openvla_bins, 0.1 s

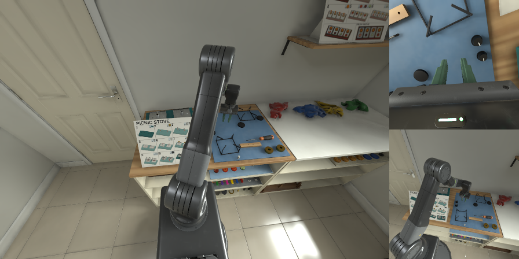R 221 -66 909, 0 68 73, -99 -11 11, 26. Base. Head -6 46. Camera 759, 0 -69 -72

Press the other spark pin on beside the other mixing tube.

136 142 119 128 128 128 60 128 128 128 128 128
